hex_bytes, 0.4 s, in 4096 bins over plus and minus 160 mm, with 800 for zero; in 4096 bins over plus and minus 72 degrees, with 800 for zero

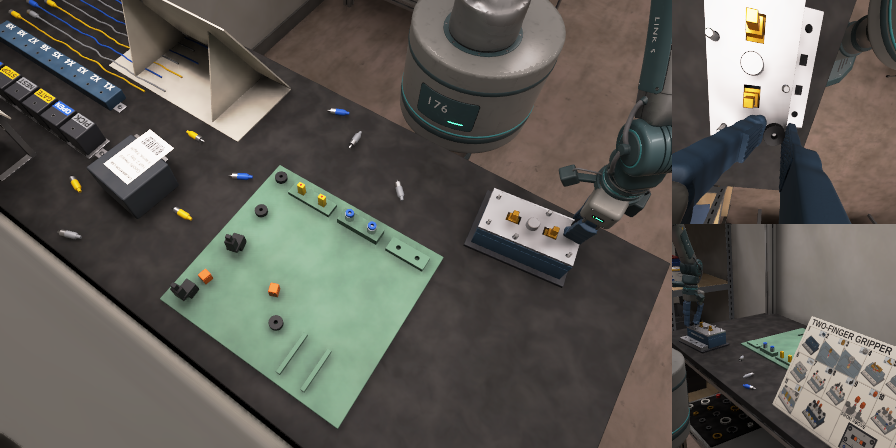R 429 725 409, 8 99 11, 59 -14 79, 23. Base. Camera 810, -1 87 49, 100 1 0

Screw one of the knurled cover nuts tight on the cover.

78A7D27F07F6742D4BFFF800800800
